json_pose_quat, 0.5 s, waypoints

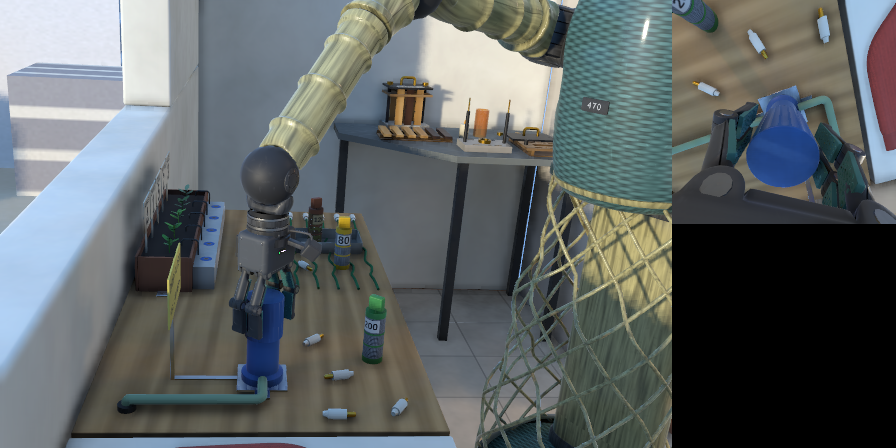R 958 -41 113, 0 0 -100, 93 36 0, 74. Camera 1538 829 633, -60 -73 -33, -78 62 6
{"arm": {"position": [0.958, -0.041, 0.113], "rotation": [0.002, 0.568, 0.823, 0.000], "gripper": 0.074}}

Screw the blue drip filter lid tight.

{"arm": {"position": [0.957, -0.041, 0.113], "gripper": 0.045}}
